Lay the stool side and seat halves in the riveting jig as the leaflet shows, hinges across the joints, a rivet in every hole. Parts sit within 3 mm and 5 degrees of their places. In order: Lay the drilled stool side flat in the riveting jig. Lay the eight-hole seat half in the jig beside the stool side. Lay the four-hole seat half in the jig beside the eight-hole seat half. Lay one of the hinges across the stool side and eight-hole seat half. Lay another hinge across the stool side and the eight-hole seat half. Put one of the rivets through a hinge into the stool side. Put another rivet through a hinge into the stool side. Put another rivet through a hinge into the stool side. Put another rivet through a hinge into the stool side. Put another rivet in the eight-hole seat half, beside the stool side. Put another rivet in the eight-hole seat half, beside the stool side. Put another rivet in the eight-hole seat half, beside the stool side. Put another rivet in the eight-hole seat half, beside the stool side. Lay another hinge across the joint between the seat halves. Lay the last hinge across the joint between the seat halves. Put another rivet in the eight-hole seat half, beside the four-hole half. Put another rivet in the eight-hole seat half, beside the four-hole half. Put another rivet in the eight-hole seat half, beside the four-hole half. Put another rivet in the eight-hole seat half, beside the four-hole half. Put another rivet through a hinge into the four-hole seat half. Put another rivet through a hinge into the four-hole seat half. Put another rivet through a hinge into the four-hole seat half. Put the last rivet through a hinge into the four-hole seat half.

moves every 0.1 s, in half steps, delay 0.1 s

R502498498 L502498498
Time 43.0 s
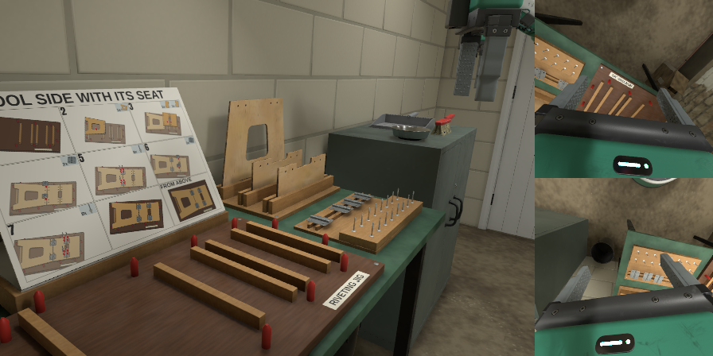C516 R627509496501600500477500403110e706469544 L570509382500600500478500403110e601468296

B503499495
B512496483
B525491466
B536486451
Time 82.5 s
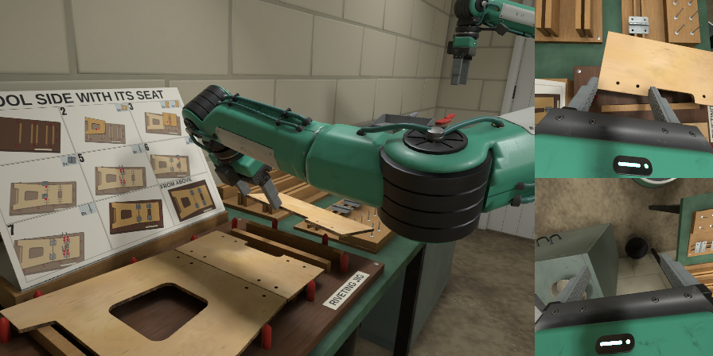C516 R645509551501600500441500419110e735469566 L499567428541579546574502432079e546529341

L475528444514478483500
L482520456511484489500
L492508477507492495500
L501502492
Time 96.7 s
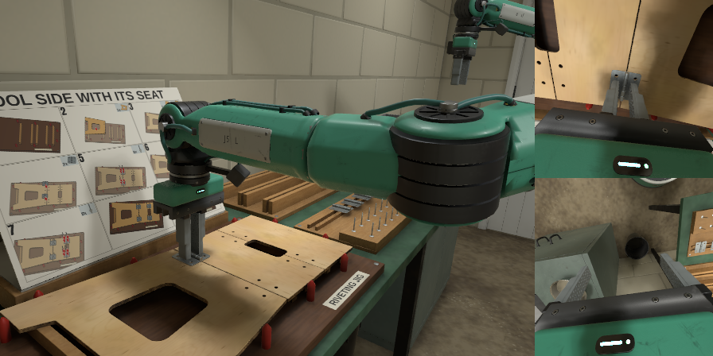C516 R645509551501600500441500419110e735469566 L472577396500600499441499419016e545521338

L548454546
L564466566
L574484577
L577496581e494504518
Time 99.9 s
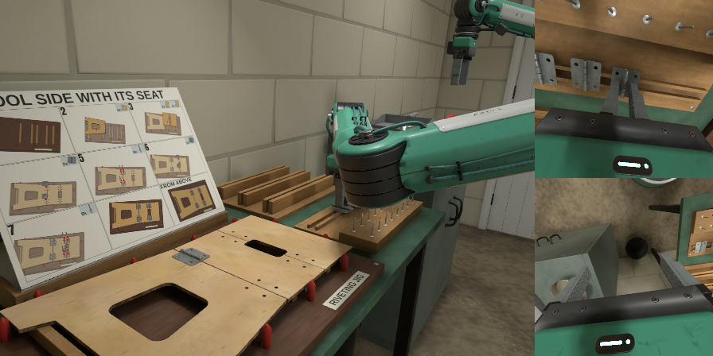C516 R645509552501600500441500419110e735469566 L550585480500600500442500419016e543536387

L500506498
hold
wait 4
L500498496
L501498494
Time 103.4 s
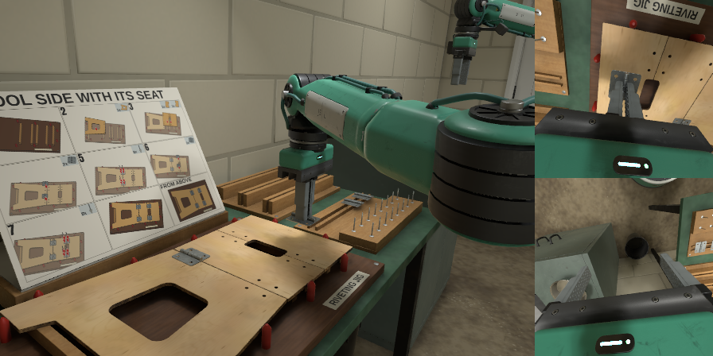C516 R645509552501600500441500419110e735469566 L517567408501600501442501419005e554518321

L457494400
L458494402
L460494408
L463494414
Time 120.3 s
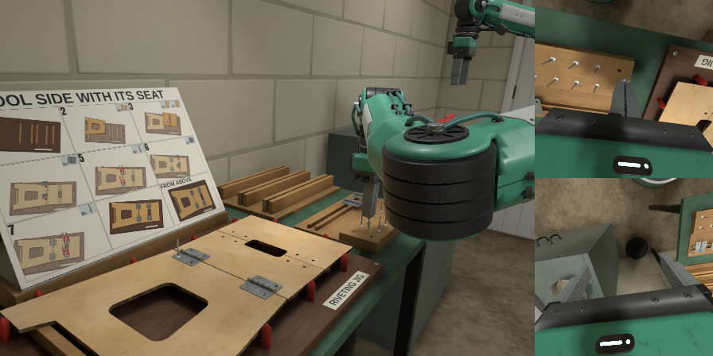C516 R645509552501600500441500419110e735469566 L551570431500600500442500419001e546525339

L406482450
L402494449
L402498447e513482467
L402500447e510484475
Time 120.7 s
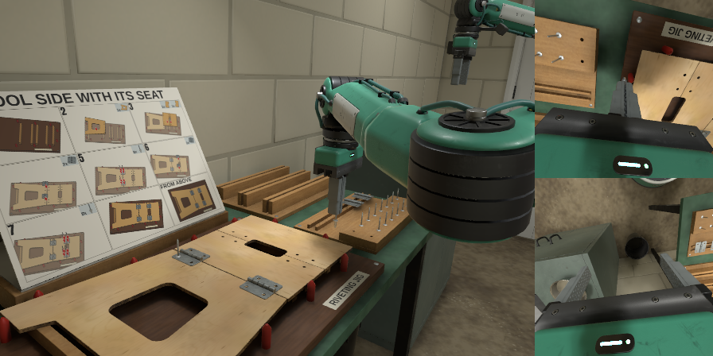C516 R645509552501600500441500419110e735469566 L530568421500600500442500419001e549521330

L402500447e508488483
L402500449
L402498449
L402498449
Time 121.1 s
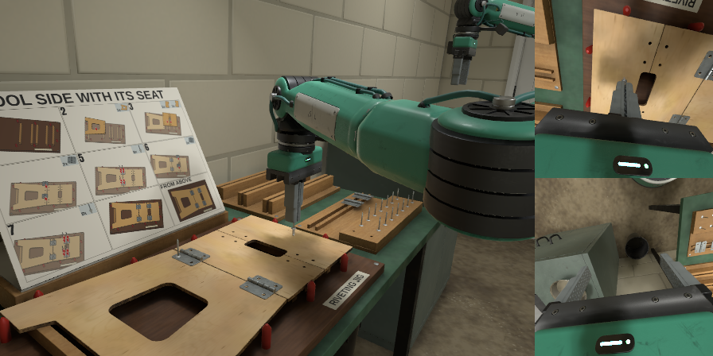C516 R645509552501600500441500419110e735469566 L509568410501600500442500419001e550519327

L402498449
L402498449
L404500449
L408500452
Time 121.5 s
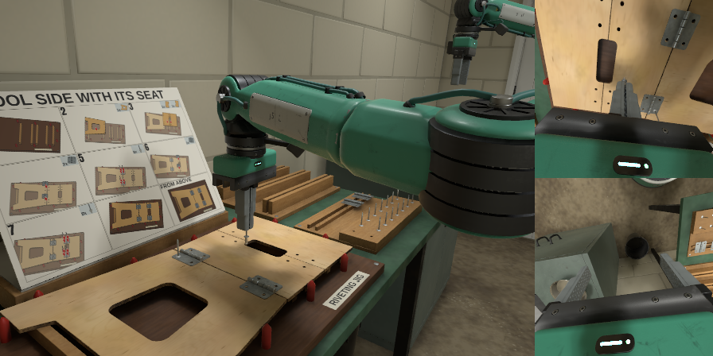C516 R645509551501600500441500419110e735469566 L489568399501600500442500419001e549519329

L414500454e485494529
L429498464
L448496473
L473498486
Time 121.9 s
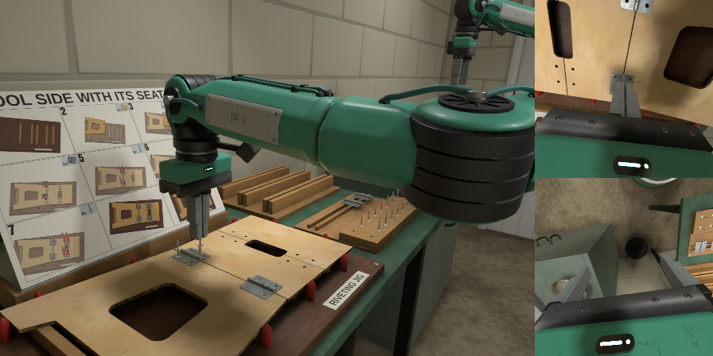C516 R645509551501600500441500419110e735469566 L473569391501600500442500419001e546518334

L492498495
hold
hold
hold
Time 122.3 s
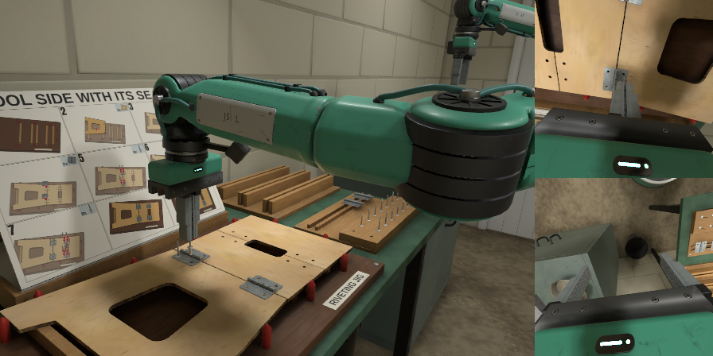C516 R645509551501600500441500419110e735469566 L472569391500600500442500419001e546518335

hold
L502498502
hold
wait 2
L504506498500500500509
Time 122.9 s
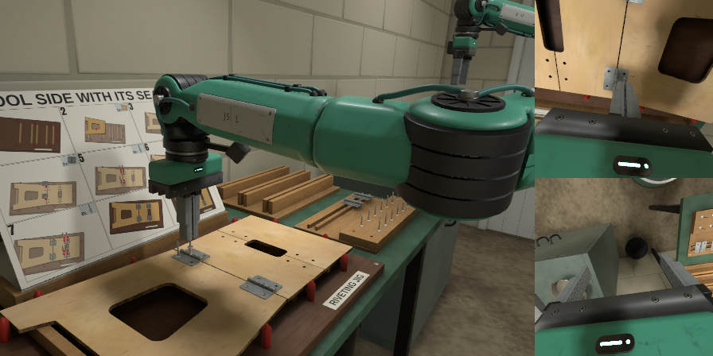C516 R645509551501600500441500419110e735469566 L472569391500600500442500419001e546518335

L504514498
L504516498500500500509
L502512500502500500509
L502510500502500500509
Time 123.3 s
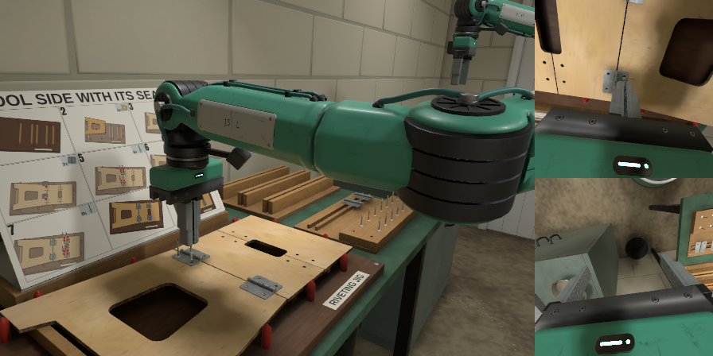C516 R645509551501600500441500419110e735469566 L472572391500600500442500419002e546520335

L502510498500500500509
L502512500500500500509
L502512500
L502508500500500500509
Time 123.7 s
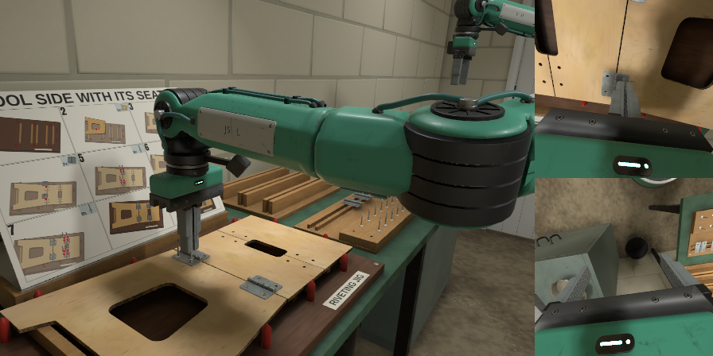C516 R645509551501600500441500419110e735469566 L472574391500600500442500419002e547521335

hold
hold
hold
L502496500500500500514
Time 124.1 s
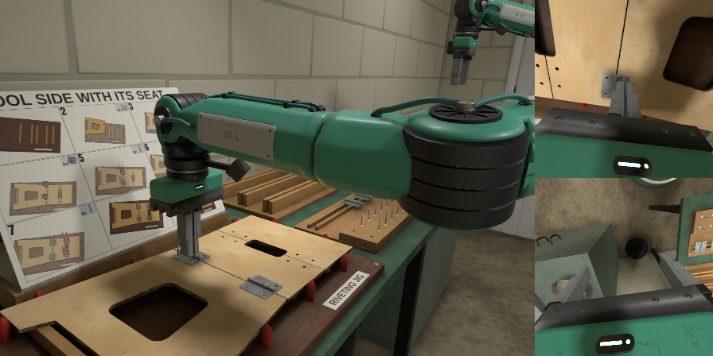C516 R645509551501600500441500419110e735469566 L472575391500600500442500419002e547521335

hold
hold
L502498498
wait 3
L502478500
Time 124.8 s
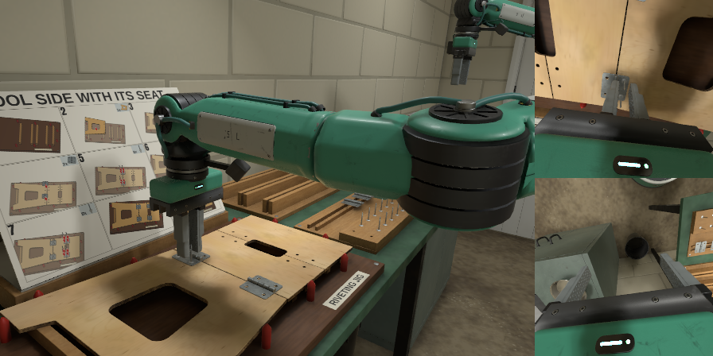C516 R645509551501600500441500419110e735469566 L472575391500600500442500419016e547521335

L508458503500500502504
L536456523
L568470544500500500500
L587486560e505498488
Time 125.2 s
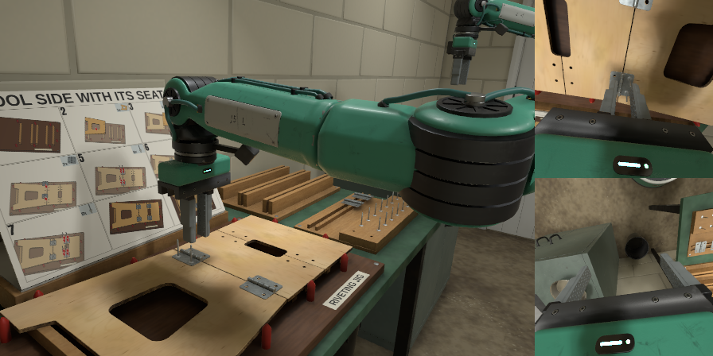C516 R645509551501600500441500419110e735469566 L479568396500600500442500419020e547519332

L593498562e505500490
L595502565e502502496
L597504565
L596504567
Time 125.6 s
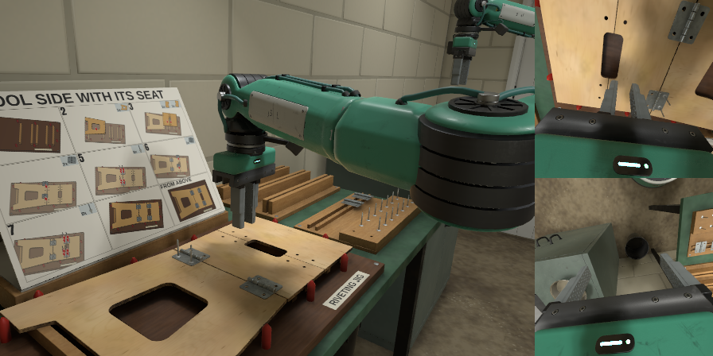C516 R645509551501600500441500419110e735469566 L498568409499600500442500419020e548519330

L596504567
L598504567
L597504565
L597504565
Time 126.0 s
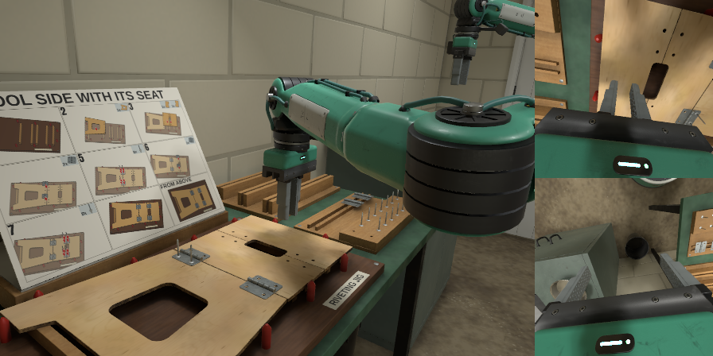C516 R645509552501600500441500419110e735469566 L518569423499600500442500419020e547522334

L595502565e484510547
L595502565
L595502565
L595504565
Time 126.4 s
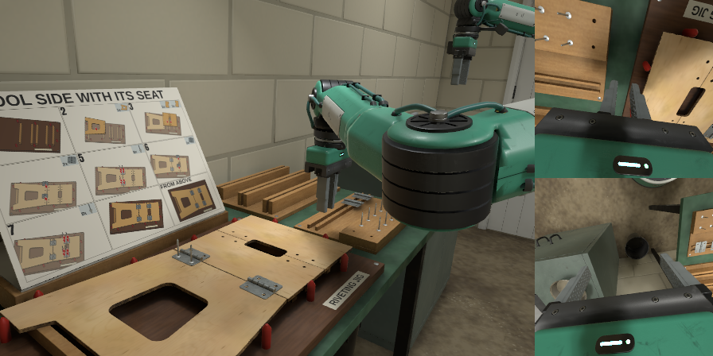C516 R645509552501600500441500419110e735469566 L537570436500600500442500419020e544525344

L591504562
L574512549
L557524535
L532534521
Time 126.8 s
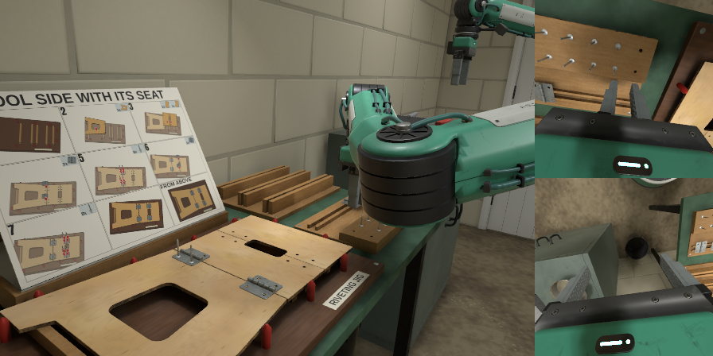C516 R645509552501600500441500419110e735469566 L553573447500600500442500419020e542530356

L515538509
L504532500
L502522498
L500510498
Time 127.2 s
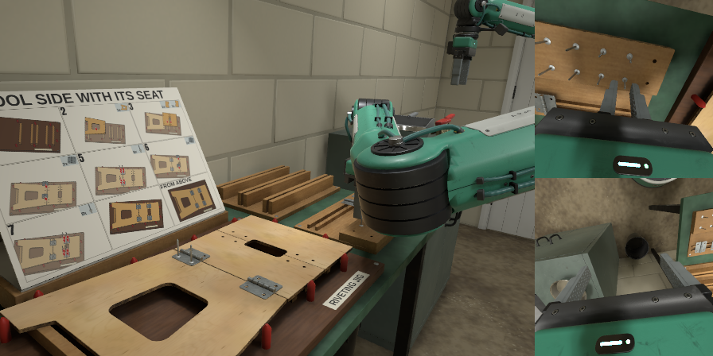C516 R645509552501600500441500419110e735469566 L555580449500600500442500419020e543533357

L500502498
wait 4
L500498496
hold
L500498498
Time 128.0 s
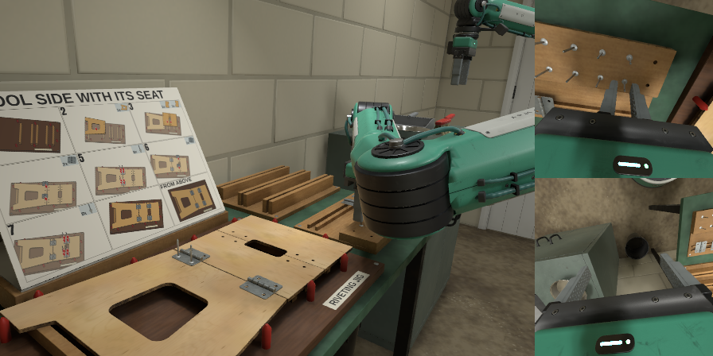C516 R645509552501600500441500419110e735469566 L555580448500600500442500419020e543533356

hold
hold
L500498498500500500480
hold
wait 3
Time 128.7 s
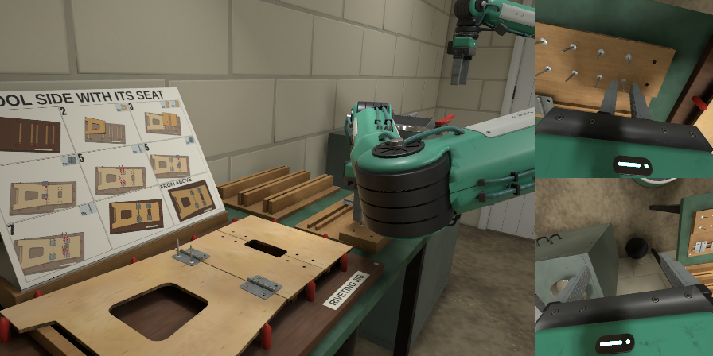C516 R645509552501600500441500419110e735469566 L555580448500600500442500419003e543533356

hold
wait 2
L502492498
L502482498e496486504
L502470498
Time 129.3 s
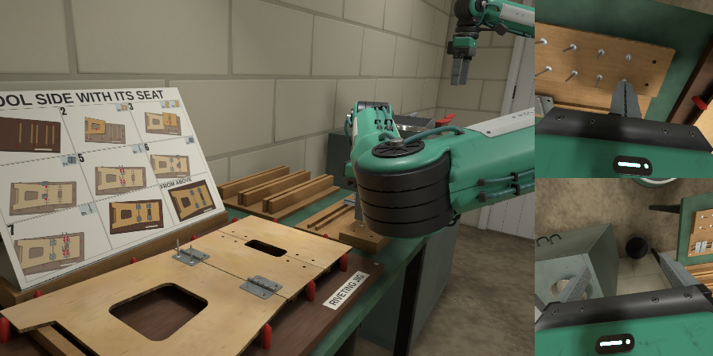C516 R645509552501600500441500419110e735469566 L555579448500600500442500419001e543532357

L499460494
L480452472
L459452446
L443466423
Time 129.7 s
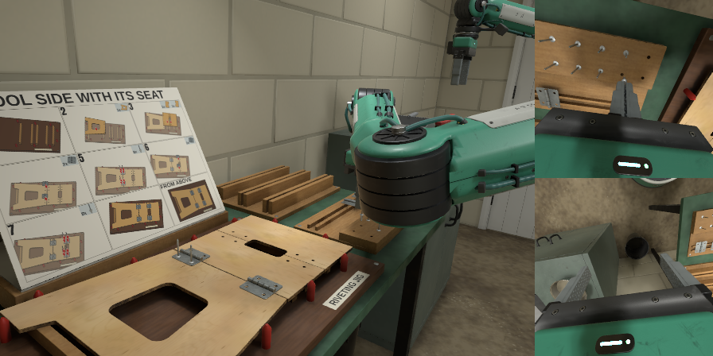C516 R645510552501600499441500419110e735469566 L552571445500600500442500419001e542527351

L435482414
L434494412
L432498412
L433500414
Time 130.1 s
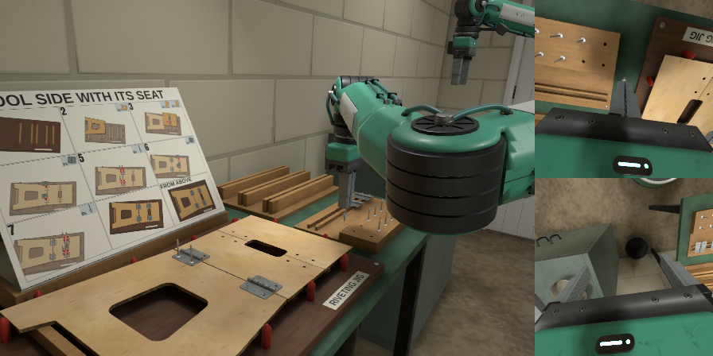C516 R645509551501600500441500419110e735469566 L538568427500600500442500419001e548523333

L432500412
L432500412e529474440
L434500412
L433498414
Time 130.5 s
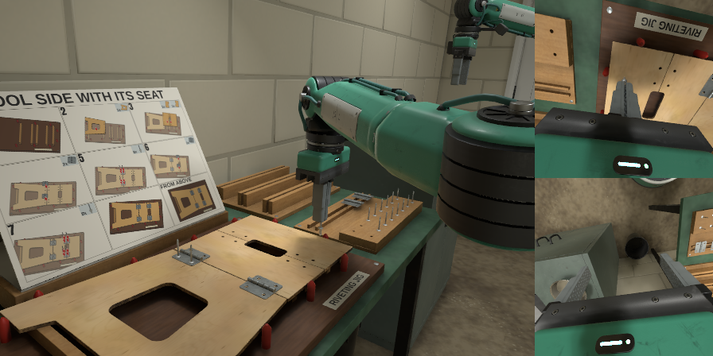C516 R645509551501600500441500419110e735469566 L524568409500600500442500419001e554518320

L433498414
L433498414
L434500412
L437500416
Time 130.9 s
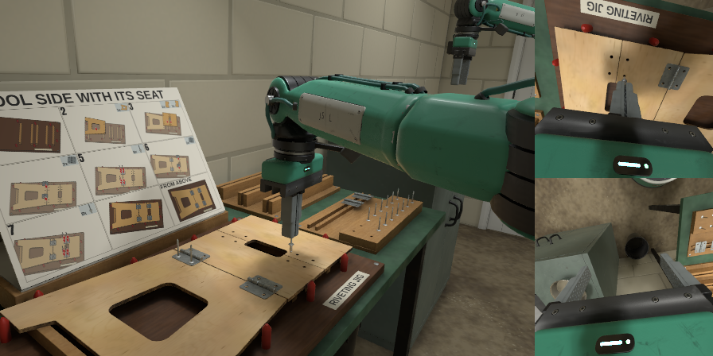C516 R645509551501600500441500419110e735469566 L509568391500600500442501419001e560515312

L441498422
L452498435
L464498453
L482498474
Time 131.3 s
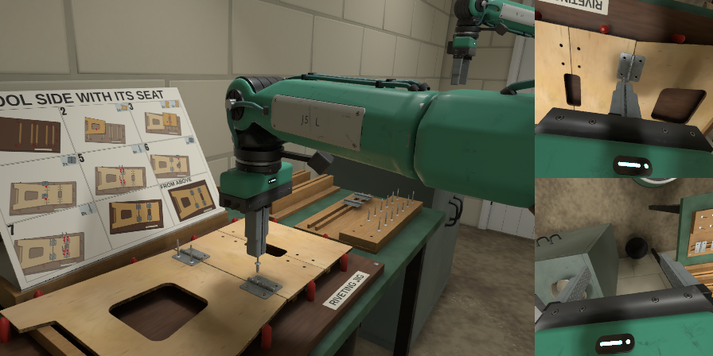C516 R645509551501600500441500419110e735469566 L497568376501600500442501419001e562514309

hold
L502498498
hold
hold
L502498500
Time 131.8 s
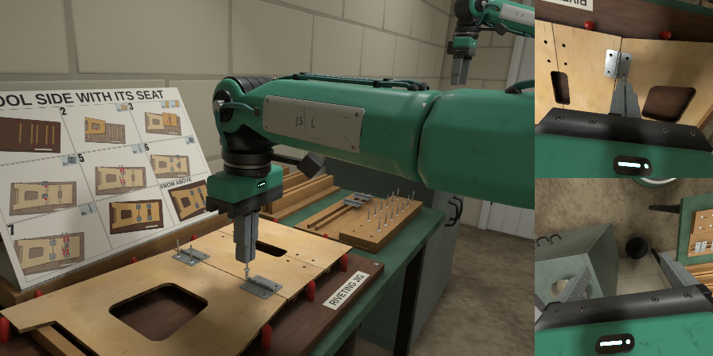C516 R645509551501600500441500419110e735469566 L496568374500600500442500419001e562514309

L502498502
hold
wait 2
L502506500500500500509
L502516500
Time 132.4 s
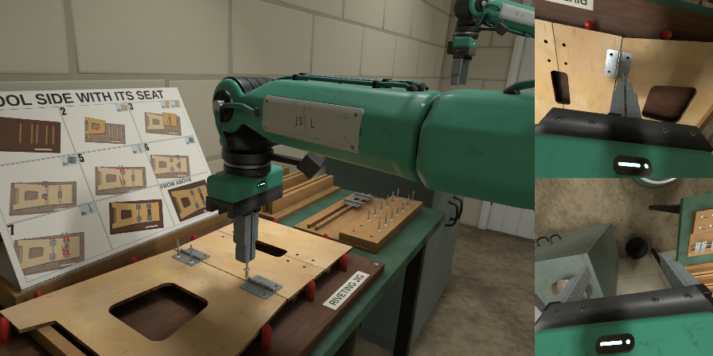C516 R645509551501600500441500419110e735469566 L496569374500600500442500419001e562514309

L502518500500500500509
L502514500500500500509
L502510500500500502509
L502510500500500502509
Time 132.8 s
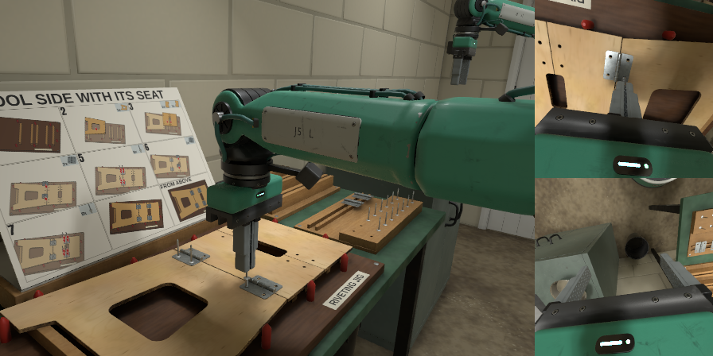C516 R645509551501600500441500419110e735469566 L496572374500600500442500419002e562515309

L502512500500500500509
L502512500500500500509
L502508500
hold
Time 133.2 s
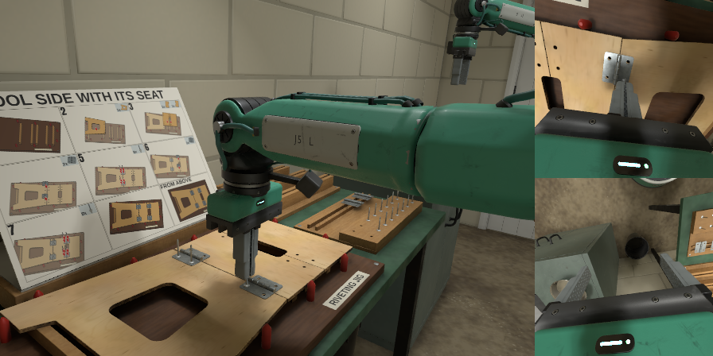C516 R645509551501600500441500419110e735469566 L496575374500600500442500419002e562515309

hold
hold
L502496498500500500514
hold
hold
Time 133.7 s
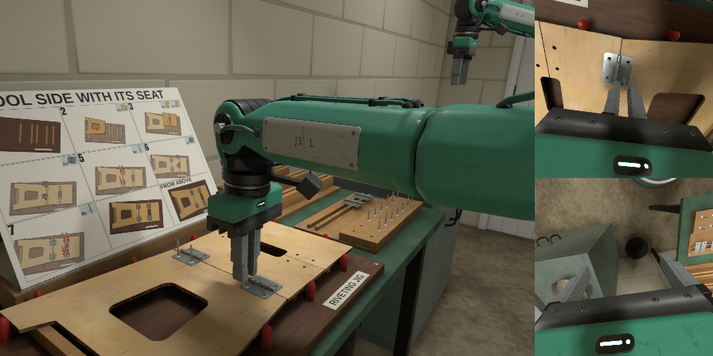C516 R645509551501600500441500419110e735469566 L496575374500600500442500419016e562515309

L502498500
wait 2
L502478500
L508458505500500500504
L528458527
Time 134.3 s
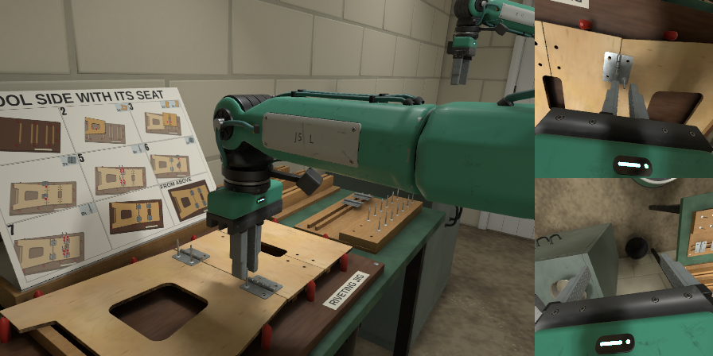C516 R645509551501600500441500419110e735469566 L496571375500600500442500419020e562514309

L554472553e493490505
L570486570e489498513
L578494575
L578504575
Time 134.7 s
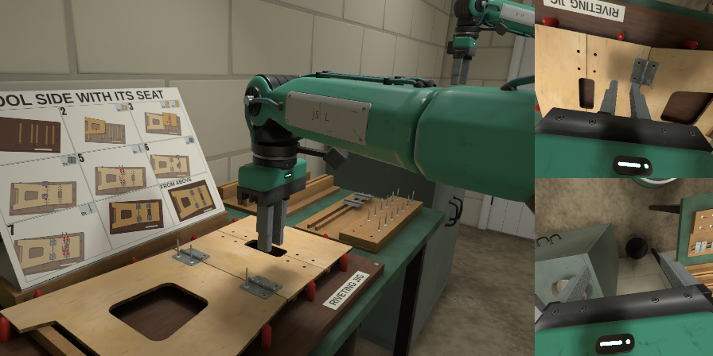C516 R645509552501600500441500419110e735469566 L509568388499600499442499419020e561514310

L577504577
L577504577
L577502577
L577502577
